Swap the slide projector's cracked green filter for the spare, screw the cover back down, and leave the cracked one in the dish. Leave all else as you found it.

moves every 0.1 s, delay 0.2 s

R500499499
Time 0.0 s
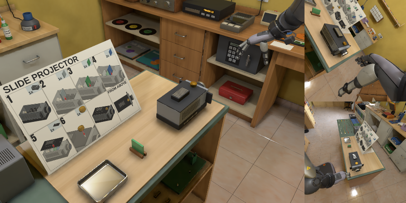C538 R589614459500600500410500544080t513490603i518589604m503589605r489590602e594528393

hold
R500498499e499504498
Re498508495
Re497512493
Re497515492
R499499499e497516491
Re498516492
R499500499
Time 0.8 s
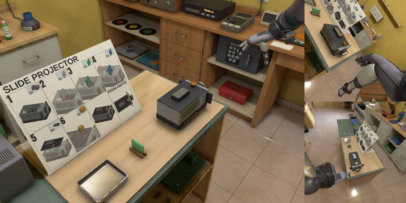C538 R589613459500600500410500544080t513490603i518589604m503589605r489590602e593532391

Re499509496
hold
hold
hold
hold
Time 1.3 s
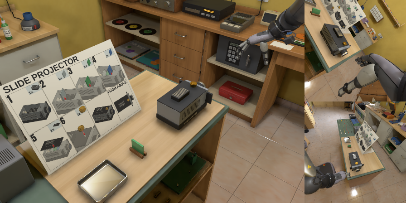C538 R589614459500600500410500544080t513490603i518589604m503589605r489590602e593535389

hold
B506500496
B519499486
B535498475
B547497467
B552497463
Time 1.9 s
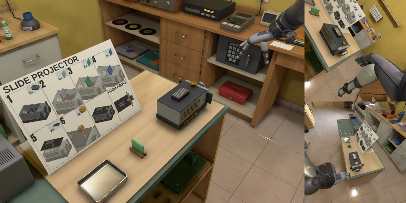C538 R590613461499600500412499547080t513490603i518589604m503589605r489590602e589535393

B549497464
B540497471
B525498482
hold
hold
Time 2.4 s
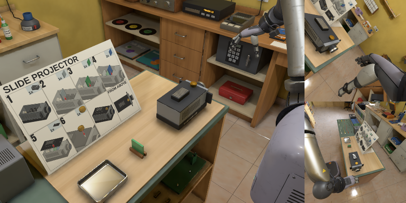C538 R586614476500600500418500557080t513490603i518589604m503589605r489590602e580535406

hold
hold
hold
hold
hold
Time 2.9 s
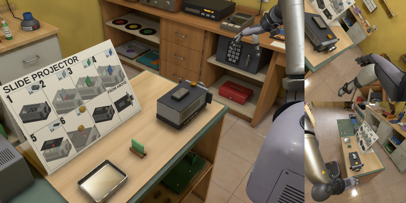C538 R587613476500600500418500557080t513490603i518589604m503589605r489590602e580535406

hold
hold
Rr500496501
Ri501500500m501500500r500476499
Ri502500500r501450481
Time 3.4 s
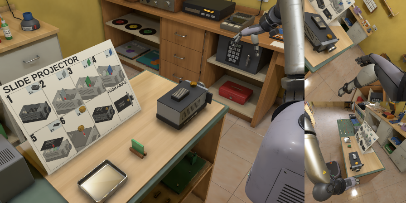C538 R587614476500600500418500557080t513490603i518589604m503589605r489590602e580535406

Rm502500500r502452459
Rr503473457
hold
hold
Rr500500497
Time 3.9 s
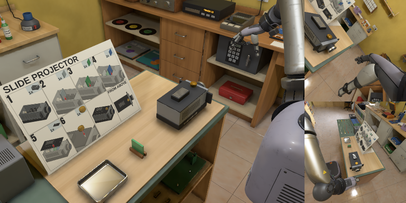C538 R587614476500600500418500557080t513490603i520589604m505589605r492534561e580535406

hold
R497501499500499501500
R492504500501497502500
R484507500502494504500
R476512500503491506500e501505507
R467516500505488509500e501507510
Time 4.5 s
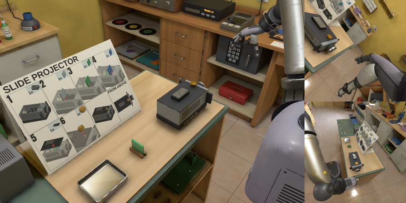C538 R586614476499600500417499556080t513489603i520589604m505589605r492534556e580536406

R459519499506486511500e501510512
R451521498508484514500e502511514
R445523496510483516500e504513516
R439523495512482519500e505515518
R434522492515483521500e506517519
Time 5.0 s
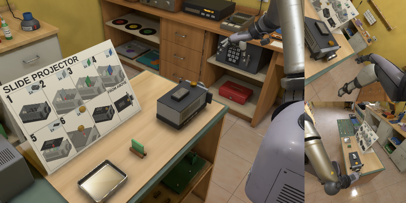C538 R571621476485599506410484540080t513489603i520589604m505589605r492534556e581539411

R430519490517484523500e506519520
R428515488519487525500e507521520
R428511487522490526500e507523521
R429506487523495526500
R432501488525500526500
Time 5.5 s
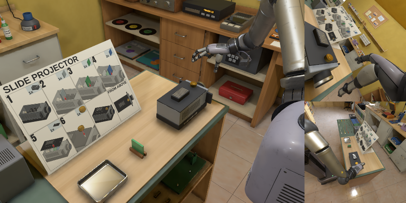C538 R545629474455588519413453514080t513489603i520589604m505589605r492534556e583546418

R437495490526506525500e511527520
R443490492526511524500e512529520
R451485495525517521500e514529518
R460481499524523517500e515530517
R470479502521529512500e516530515
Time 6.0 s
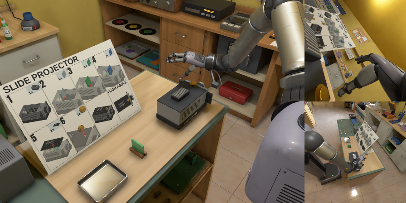C538 R519628471432558545434425495080t513489603i520589604m506589605r492534556e586556426

R479478505518533507500e517530514
R489479507515535501500e518529512
R499481509511536495500e519529510
R506483511507537490500e520530509
R514487511501537485500e521529507
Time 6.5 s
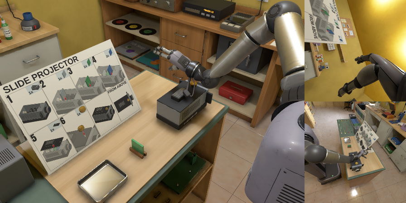C538 R509619473451534580442418499080t513489603i520589604m506589605r492534556e593567431

R524488510495535481500e523526504
R533491510487533479500e528525502
R539495509479529479500e531523499
R542500507471524482500e533522497
R542504502466518488500e532521495
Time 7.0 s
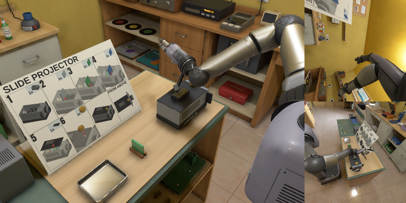C538 R518615479500541591433432531080t513489603i520589604m506589605r492534556e602577433

R538507496464514494500e531519494
R533508491463510500500
R527508486464507505500
R521506483465504508500
R516504479467502510500
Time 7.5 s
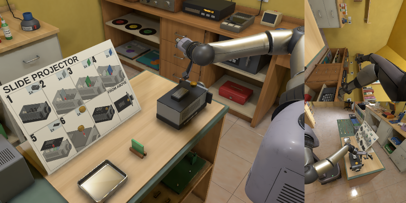C538 R534618478525575561438464569080t513489603i520589604m506589605r492534556e614585430

R511500478469500511500
R508498477472499512500
R505495478476498511500
R503494479479498511500
R502493481482497510500
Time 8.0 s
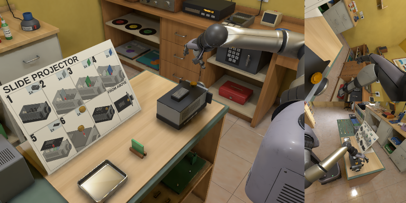C538 R539620469514596524442488581080t513489603i520589604m506589605r492534556e622590427

R501493484485497509500
R501493487489498507500
R500494490492498505500
R500496493495499503500
hold
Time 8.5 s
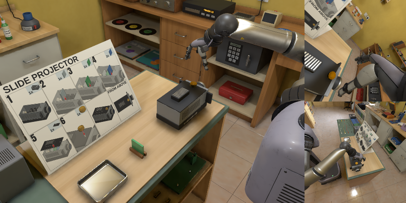C538 R540618462502600504440498580080t513489603i520589604m506589605r492534556e625593425

hold
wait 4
R499499498
hold
hold
hold
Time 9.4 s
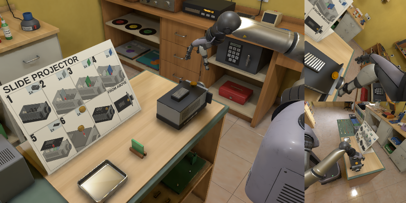C538 R540617461500600500440500580080t513489603i520589604m506589605r492534556e625593425

R499501499t500501500i500499500m500499500
R498508498500504500500t500509501i500488501m500491500
R497518498500509500500t500512501i500485501m500488500
R496532497500515500500t500514501i500487500m500488500
R495542496500519500500t500513500i500489500m500488500
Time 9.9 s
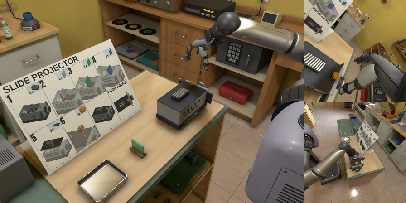C538 R540619461500600500442500582070t513497604i520578605m505581605r492534556e625593425

R495542496500519500500t500512500i500495500m500488500
R496536497500520500500t500506500i500495500m500495500
R497524497500532500500t500504500i500497500m500495500
R499514498500548500500t501511499i500493500m500495499r500500499
R499506499500562500500t500501500i500499500m500498500r499500500e450466518
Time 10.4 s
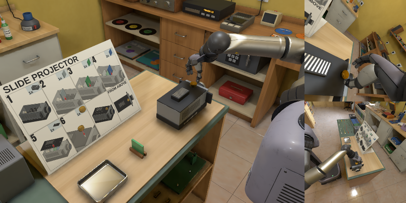C538 R538633460500600499467501594043t513512605i520567605m505568605r492534556e621591427

R499503499501569500500r499500500
R499501499501572500500r500500501
R499501499502573499500
R499501498501573499500e438474503
R499500498501569499500e442473498
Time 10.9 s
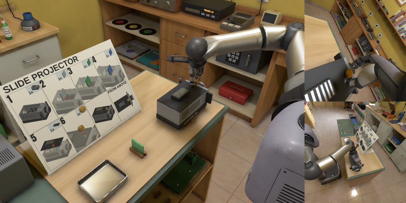C538 R538636460499600499551502586040t513513605i520566605m505566605r491534556e601578433

R499499498501551499500
hold
R500498499501513500500
hold
hold
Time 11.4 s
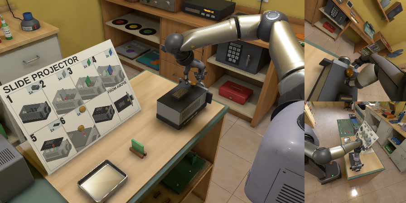C538 R538636460500600499592500539040t513513605i520566605m505566605r492534556e586572432

hold
R500500499500522500500e483489495
R500501499500544500500
R499500499501563500500
R499501499501571499500
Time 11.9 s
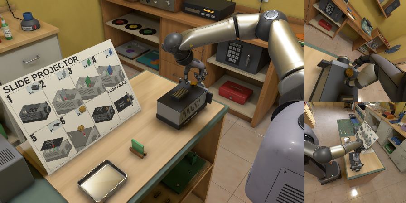C538 R538636460500600499598500522040t513513605i520566605m505566605r492534556e582570432

R499501499500573500500
R500502499500574500500
R500501499500574500500
R500501499500574500500
R500501499500574500500
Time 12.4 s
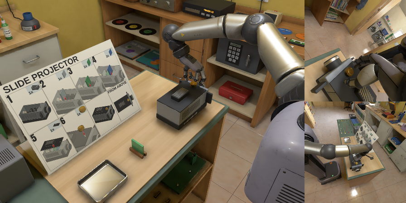C538 R538637460500600500574501433040t513513605i520566605m505566605r492534556e576575432

R501502499499574500500
R501501499499574500500
R501501499499575500500
R500501499499575500500
R500501498499575500500
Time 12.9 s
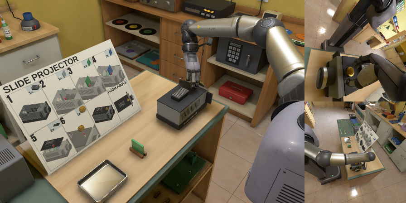C538 R538638460500600501484501401040t513513605i520566605m505566605r492534556e590578434

R500502498499575500500
R500502497500574501500
R498502496500574501500
R496501496500570503500
R495499497500553503500
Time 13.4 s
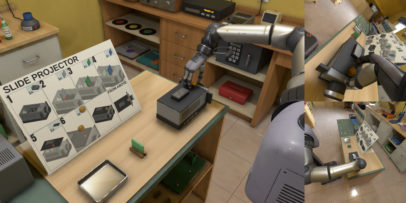C538 R539640460503600501409503459040t513513605i520566605m505566605r492534556e618586429

hold
hold
R498499500500505501500
R499499500
hold
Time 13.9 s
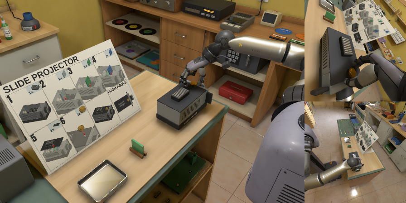C538 R538640460500600500400500504040t513513605i520566605m505566605r492534556e626598425

Rt500505500i500496500m500496500
R501500499t500513500i500488500m500488500
R502500499i500488500m500488500
Rt500506499i500497499m500497499r500500499
Rt501510497i500499499m500499498r500500498
Rt502517494i499495498m499494496r500500497
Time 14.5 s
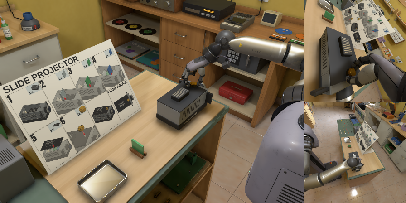C538 R538640460500600500400500505022t513521605i520555606m505556606r492534556e626599424

R499500500500496500500t502518494i499493498m499492497
R499500499500477499500t501519494i499491498m500490497r500500498
R499500499500455499500t501518494r500500498
R500500500500437499500r500500498
R499499500500429500500r500500498
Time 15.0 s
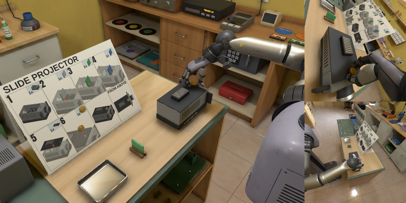C538 R539640460501600500400500493019t513524604i520555605m505556604r492534552e623594426

R498499500499425502500r500500498
R497499499499423502500
R497499498498422502500i498490497m500489496r500501498
R498499498499422501500
R498499498499422500500
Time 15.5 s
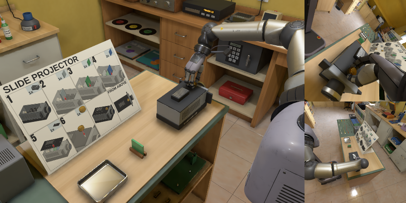C538 R539640460501600501447502415019t513525604i520556605m505557605r492534550e598577433

R498499498499422500500r500501499
R499499498499422500500
R499499498499423499500
R500499498499423499500
R500499498500423499500
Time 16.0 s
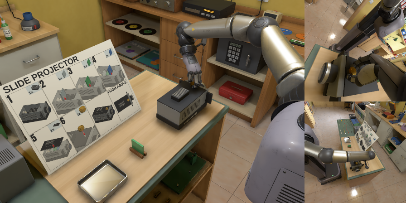C538 R539640460499600501546501411019t514524604i520556605m505556604r492535548e577576433

R500499498500423499500m499491497r500501499
R500499499500422500500
R500499499500422500500
R500499499500422500500
R500499499500423500500
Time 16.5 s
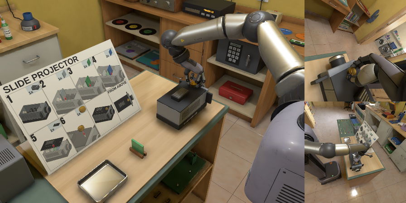C538 R538640460500600500600500493019t514524604i520555605m504555604r492536547e578569431

R500499499500423500500
R500499499500423500500e560506500
R500499499500423500500
R500499499500423500500
R501499499500423500500t499520494m501494498
